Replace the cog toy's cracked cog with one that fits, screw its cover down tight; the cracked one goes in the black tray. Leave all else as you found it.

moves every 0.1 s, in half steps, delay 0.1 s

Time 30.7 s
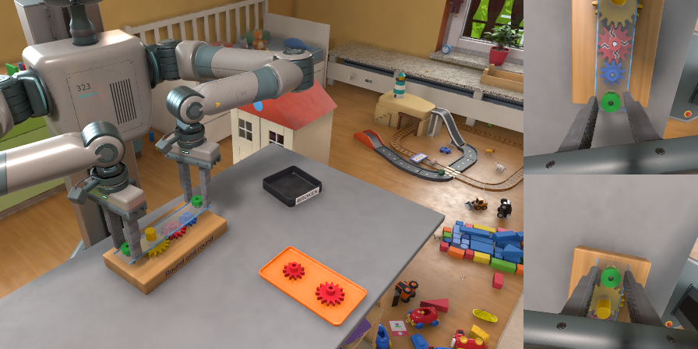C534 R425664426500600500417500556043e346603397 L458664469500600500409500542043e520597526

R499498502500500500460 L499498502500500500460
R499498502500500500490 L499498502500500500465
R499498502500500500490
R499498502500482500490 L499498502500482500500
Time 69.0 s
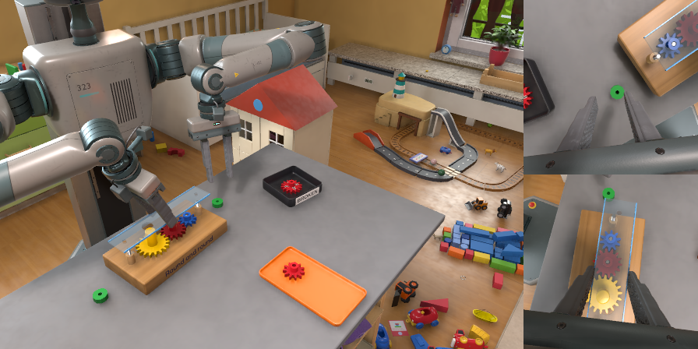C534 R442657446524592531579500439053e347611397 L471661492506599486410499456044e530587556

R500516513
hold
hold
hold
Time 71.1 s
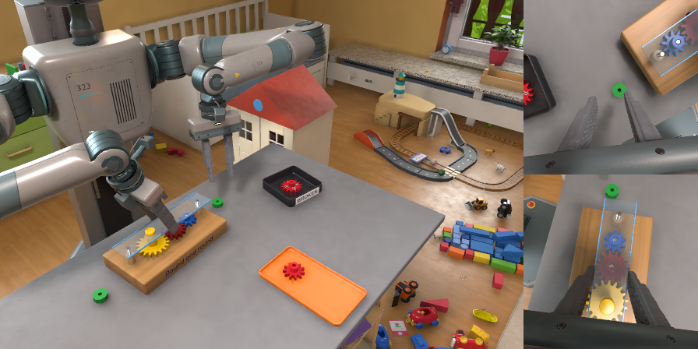C534 R442664448524592531579500439053e347616397 L471661493506599487410500455044e531587557

R499520502
R497518501
hold
hold
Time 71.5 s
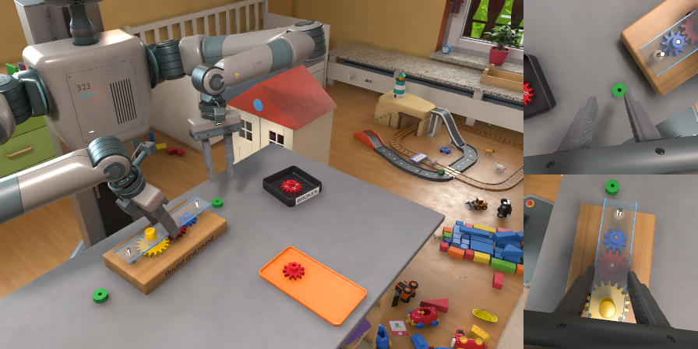C534 R442668448524592531579500439053e347618397 L471661493506599487410500455044e531587557

hold
R499502502500500500517 L500498500500500500504
hold
hold
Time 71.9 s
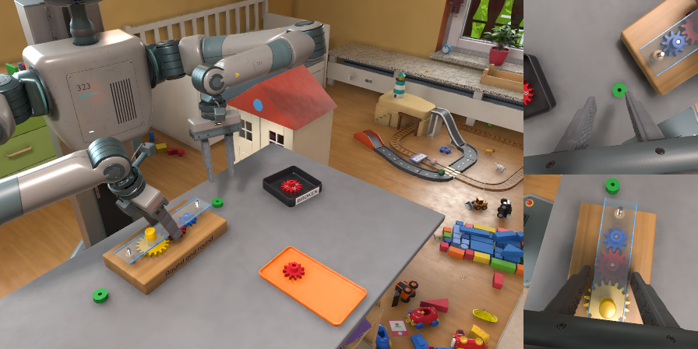C534 R442668448524592531579500439070e347618397 L471661493506599487410500455048e531587557

hold
R499492502 L497500501500492500500
R499466502 L496502501500458506500
R496438499500498500500 L494504498500416511500
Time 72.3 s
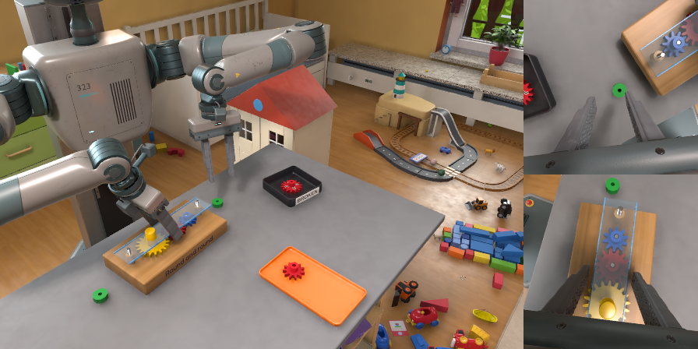C534 R442668448524592531579500439070e347618397 L471661493506599488413499451048e531587556

R485420484494492500500 L492506497498380516500e495498485
R469418463487484502500 L492506497498362516500
R443440428477470504500e468444495 L492506497498356516500
R419466396468458507500e453454495 L491506495499354515500
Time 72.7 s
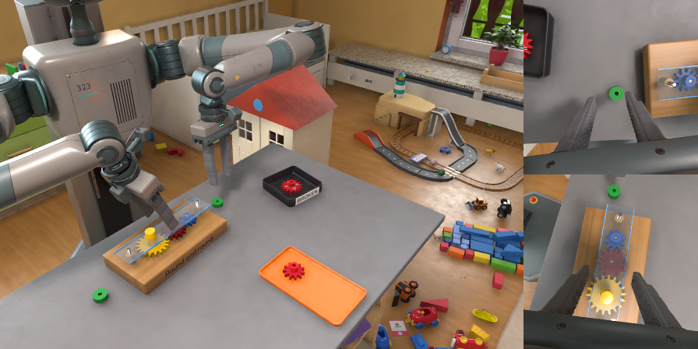C534 R439657445522593529582498443070e347613397 L471662492505599490452494413048e530587555

R400486372462448512500e437458496 L491508495501352515500
R391496362458442515500 L491510495502352513500
R389504360460440517500 L492510497502352513500
R396516366463438519500 L492512497502352511500e494498483
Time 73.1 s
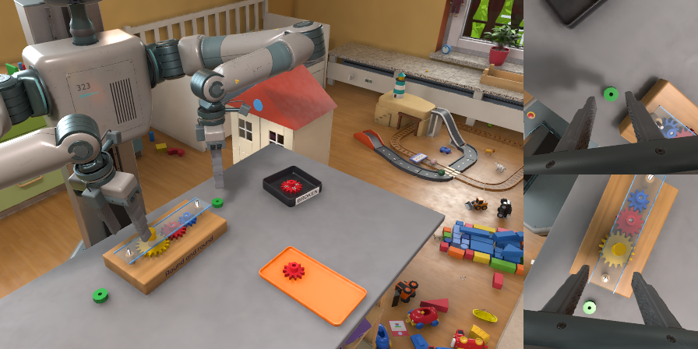C534 R425655426512598515594494467070e338606396 L469664491503600494527493404048e530587552

R414544392470440517500 L492512497503352510500
R437572422478444513500 L493514495504352508500
R463588455486454508500 L493516495504352508500
R482590479492464504500 L494518498502352505500
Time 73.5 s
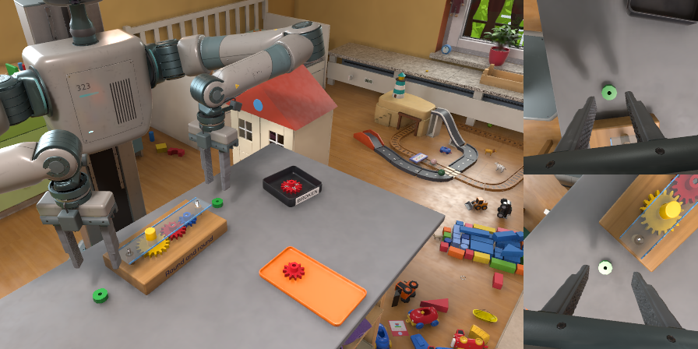C534 R412664409501600501600499501070e328608396 L468666490501600498591498458048e529586549

R492572493497474501500 L494522498502352505500e497504486
R496552501497482501500 L496524499503358503500
L496528499501372503500
R499512502 L497530501501392503500
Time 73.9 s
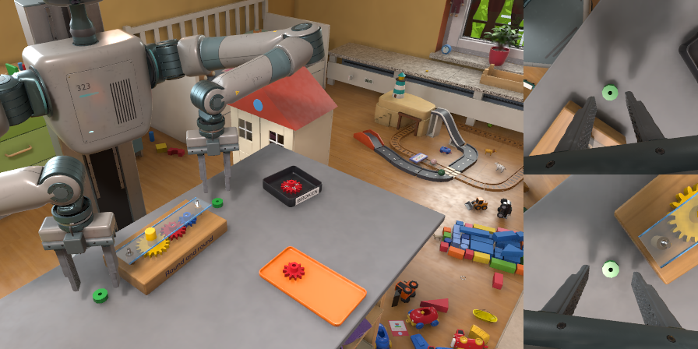C534 R411673408500600500599500512070e327612397 L468669490500600500597500523048e528587548

L497528501500418500500
R501500503 L499520502500442500500
L499512502500466500500
hold
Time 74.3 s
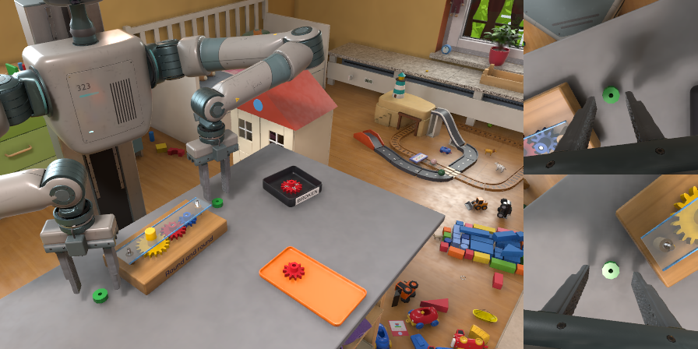C534 R411674408500600500599500513070e327613397 L467674490500600500577500564048e528589546

hold
hold
hold
hold
R499512502500498500478 L499512502
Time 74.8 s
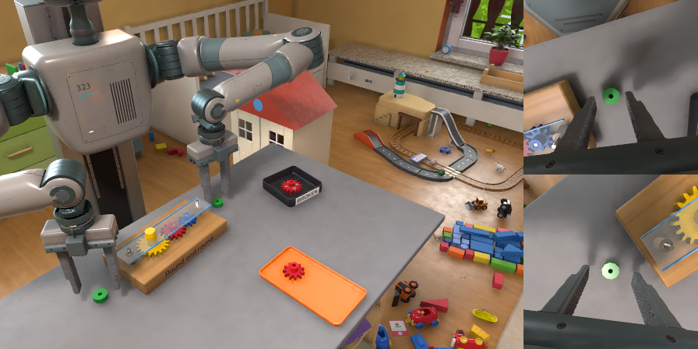C534 R411674408500600500599500513070e327613397 L468674490500600500575500566048e528590546

R499526502 L499526504
R499538502 L499538504
R499540502 L499540502
R499532502 L499534502e500516494
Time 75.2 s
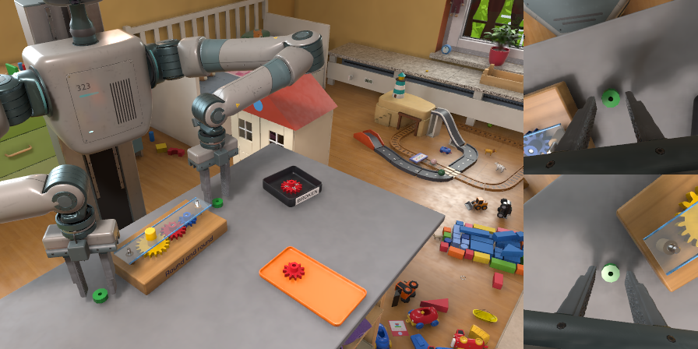C534 R411678408500600500599500514048e327615397 L468678490500600500575500566048e528592546

R499524502e500508500 L499524502e501514496
L499514502e501506498
L499506502
hold
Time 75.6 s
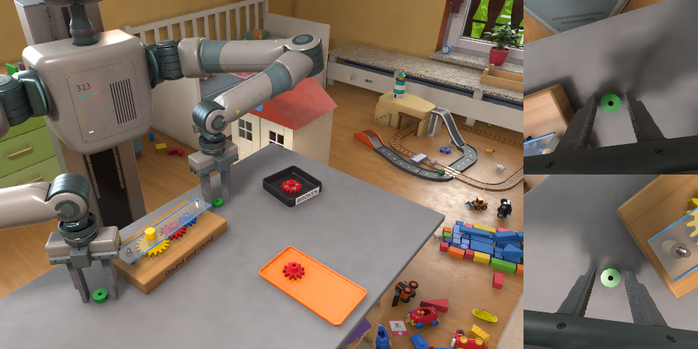C534 R411682408500600500599500514048e327616397 L467682490500600500575500566048e528594545

hold
hold
R499498502500500500460 L499498502500500500460
R499498502500500500460 L499498502500500500460
R499498502500500500463 L499498502500500500460
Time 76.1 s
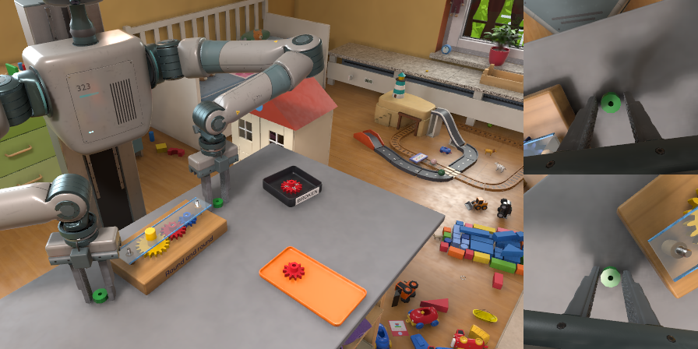C534 R411682408500600500599500514029e327616397 L467682490500600500575500566030e528594545

L499498502500500500490
R499486502500494500500 L499484502500494500490
R499464502500484500500 L499460502500486500490
R499430502500460500500 L499426502498466499500
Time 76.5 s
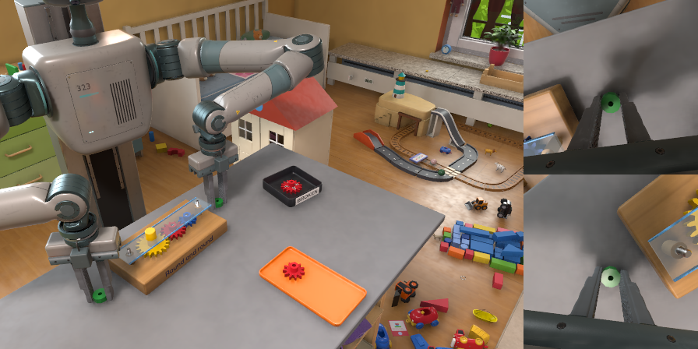C534 R411681408500600500599500517029e327616397 L467681490500600500574500568029e528593545

R499400502500430500500 L499394502500442500500
R502382505500404500500 L496376492500418500500
R508380514500386500500 L490374475500398500500e475410493
R522394527500378500500 L482394451500388500500e467418469
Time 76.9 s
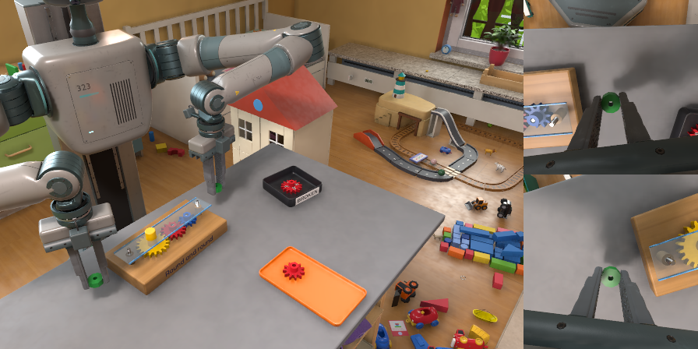C534 R412665409500600500583500555029e328609396 L467664489500600500545500589029e527582547

R539420546500374500500 L472428424500388500500e458434440
R553448560499378502500 L468460414500398500500
R563474572499386502500 L468484414500414500500
R563488572500400500500e586492504 L473496428498434499500
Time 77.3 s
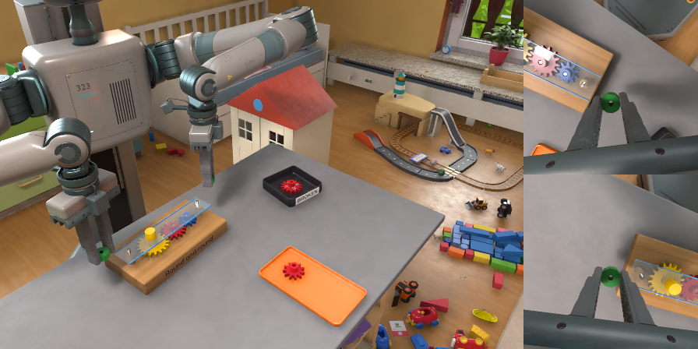C534 R417656415500600500541500591029e334604396 L464655479500600501497499600029e522574541

R558496568500416500500 L481500448497454501500
R548498556501436498500 L488500468497472501500
R534500542500454500500 L494498483
R522500527500470500500
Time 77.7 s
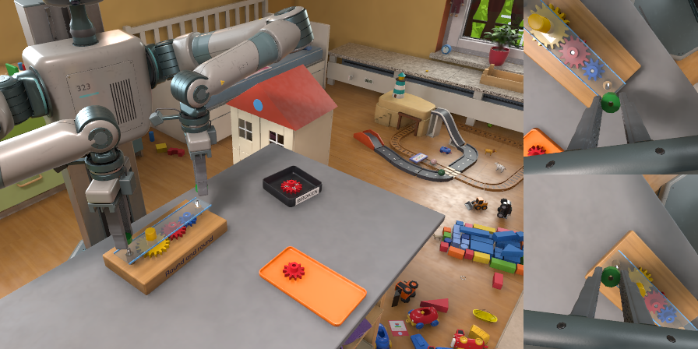C534 R426655425500600500495500600029e348603397 L461655470500600500471500596029e517573532

hold
hold
hold
hold
